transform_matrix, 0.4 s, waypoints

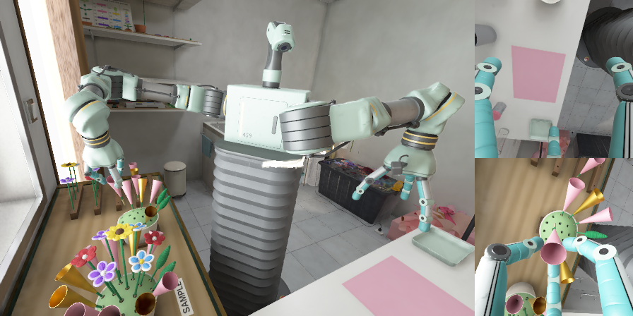R 418 -353 264, -33 -19 -92, -65 76 7, 31, tips 0 -24 146, 19 11 147, -21 12 146. L 254 400 325, 0 0 -100, 0 -100 0, 142, tips 0 82 147, 71 -41 147, -71 -41 147. Base. Camera 837 201 591, -87 -33 -36, -38 92 8
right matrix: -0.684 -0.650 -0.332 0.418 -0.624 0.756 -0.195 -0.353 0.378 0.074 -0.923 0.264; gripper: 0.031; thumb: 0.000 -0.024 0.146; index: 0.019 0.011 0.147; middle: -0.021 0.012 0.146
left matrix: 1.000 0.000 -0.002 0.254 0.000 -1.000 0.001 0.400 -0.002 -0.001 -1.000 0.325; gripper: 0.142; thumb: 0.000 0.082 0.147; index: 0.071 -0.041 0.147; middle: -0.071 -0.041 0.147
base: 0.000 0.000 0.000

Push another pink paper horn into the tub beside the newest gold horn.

right matrix: -0.438 -0.786 -0.436 0.462 -0.730 0.594 -0.338 -0.263 0.525 0.170 -0.834 0.231; gripper: 0.016; thumb: 0.000 -0.022 0.146; index: 0.015 0.009 0.146; middle: -0.019 0.011 0.146
left matrix: 1.000 0.000 -0.001 0.254 0.000 -1.000 0.000 0.400 -0.001 0.000 -1.000 0.325
